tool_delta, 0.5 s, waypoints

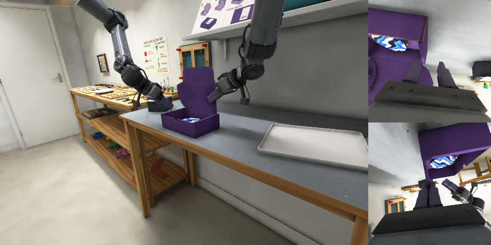R 100 157 764, -56 57 60, -74 -1 -68, 7. L -96 192 869, 57 72 39, -57 2 82, 42. Base. Camera 1083, -3 31 95, 100 9 0

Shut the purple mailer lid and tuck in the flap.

R501501501500500500497 L476558496529488527500 B500500500
